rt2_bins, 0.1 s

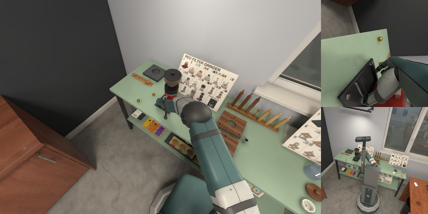R 517 562 31, 58 -2 -81, -2 100 -4, 51, tips 15 2 124, 15 92 125, 7 44 69. Base. Head 37 54. Camera -1 217 861, 47 35 -81, 60 -80 0

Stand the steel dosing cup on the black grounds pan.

0 128 128 128 128 128 128 120 128 128 128 128 128 128 128 128 128 128 128 128 128 128
